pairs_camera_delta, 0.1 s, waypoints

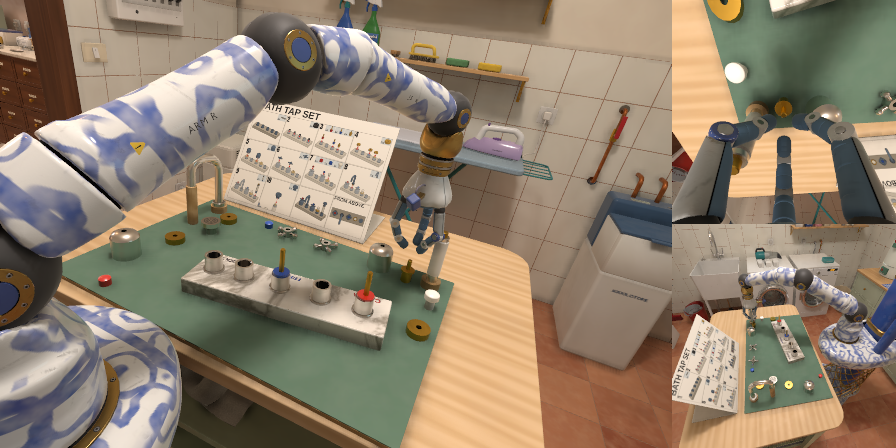R 156 37 739, -13 89 44, -50 -44 74, 22, tips 0 -19 146, 17 10 146, -16 10 146. Base. Camera 440, 13 -89 -44

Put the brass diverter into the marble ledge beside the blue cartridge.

position x=-1 y=+7 z=+4 rotation rx=+0.1 ry=+0.0 rz=-0.1 thumb thumb_x=+0 thumb_y=+0 thumb_z=+0 index index_x=-1 index_y=-1 index_z=+0 middle middle_x=+1 middle_y=-1 middle_z=+0 | base forward=+0 left=+0 turn_left=+0.0
